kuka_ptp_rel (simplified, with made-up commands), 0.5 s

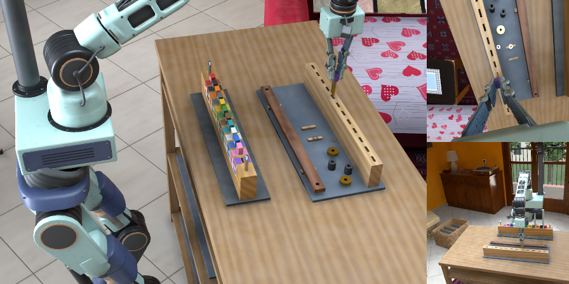R joints -9 58 -8 47 7 75 -88, 699 66 163, 0 0 -100, -100 -1 0, 11. Torso joints 387. Base. Camera 57 -1341 1169, 17 76 -63, 97 -23 -1

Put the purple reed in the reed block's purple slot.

PTP_REL {A1 1.20, A2 -17.88, A3 -2.00, A4 28.37, A5 -0.22, A6 -10.40, A7 -5.10}
GRIP(7.3)
